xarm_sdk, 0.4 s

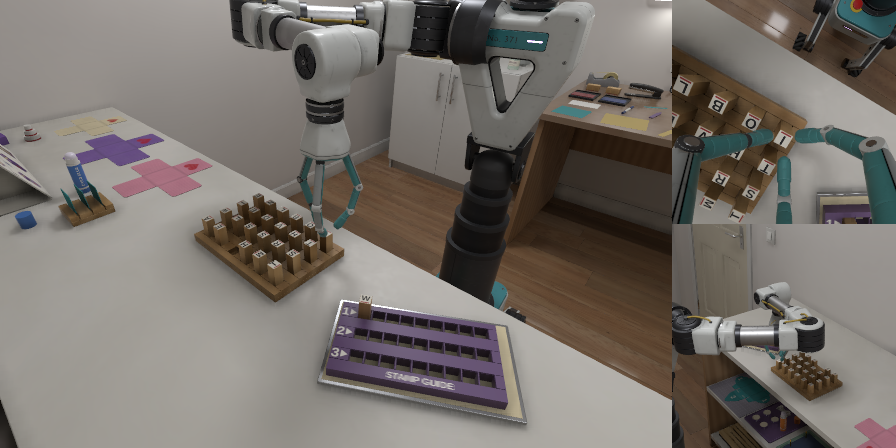R 490 -156 76, 0 0 -100, 10 99 0, 27, tips 0 -20 200, 17 10 199, -17 10 200. Base. Camera 950 221 477, -66 -51 -56, -61 79 0
arm.set_servo_cartesian([490.0, -155.7, 76.0, -179.9, 0.1, 174.2])
arm.set_gripper_position(133)
arm.move_thumb(0.0, -20.2, 199.6)
arm.move_index(17.3, 10.2, 199.1)
arm.move_middle(-17.2, 10.1, 199.6)
base.move(0.0, 0.0, 0.0)

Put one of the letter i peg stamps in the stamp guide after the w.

arm.set_servo_cartesian([489.4, -155.9, 56.4, -180.0, 0.0, 174.2])
arm.move_index(17.4, 10.2, 199.1)
arm.move_middle(-17.2, 10.2, 199.5)
